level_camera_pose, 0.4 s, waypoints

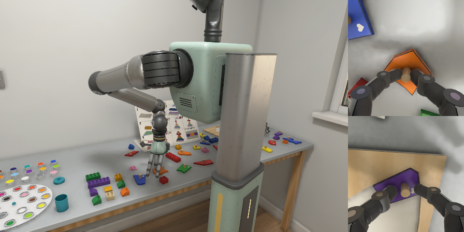R 628 571 1543, 5 100 -5, 72 -7 -69, 23, tips 0 -22 145, 23 90 138, 0 19 147, -23 96 135. L -64 580 981, -2 100 -7, 22 7 97, 8, tips 0 14 145, 23 -100 132, 0 -12 147, -23 -100 132. Base. Camera 608, 1 30 95, 100 -3 0
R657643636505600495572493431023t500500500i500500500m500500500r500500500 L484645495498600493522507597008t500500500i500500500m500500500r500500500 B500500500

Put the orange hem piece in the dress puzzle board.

R657642636505600495572493431025i500511492m500501499r500506495 L484644495498600493522507597000t500495498i500507505m500508497r500507505
